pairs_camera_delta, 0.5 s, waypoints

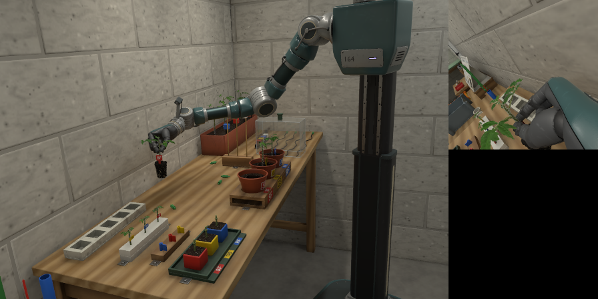R -230 0 1302, 15 64 -75, -99 10 -11, 0, tips 15 38 124, 16 52 126, 7 45 63, -10 42 56, -22 42 51. Base. Camera 549, -6 -96 -27

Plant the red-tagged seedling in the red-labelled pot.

position x=+79 y=-24 z=-7 rotation rx=-1.7 ry=-19.3 rz=-5.5 thumb thumb_x=+2 thumb_y=+8 thumb_z=-2 index index_x=+1 index_y=-8 index_z=-3 middle middle_x=+0 middle_y=-1 middle_z=+1 ring ring_x=+0 ring_y=+0 ring_z=+0 little little_x=+0 little_y=+0 little_z=+0 | base forward=+1 left=+0 turn_left=+0.0
